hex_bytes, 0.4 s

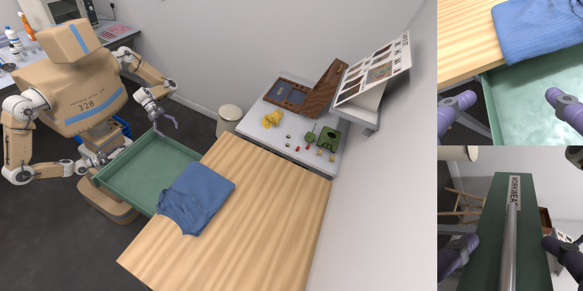R -459 1068 839, 81 3 58, 3 -100 2, 64, tips 0 -40 146, 0 40 147. L -178 867 838, 66 55 -52, -70 20 -68, 70, tips 0 44 146, 0 -43 147. Base. Camera 1795, 8 75 66, 99 -10 0

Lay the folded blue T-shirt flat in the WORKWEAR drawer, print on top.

7D87FA77E8008008008148008008008008008007C282984C7789279E4713800800800800800800800800800
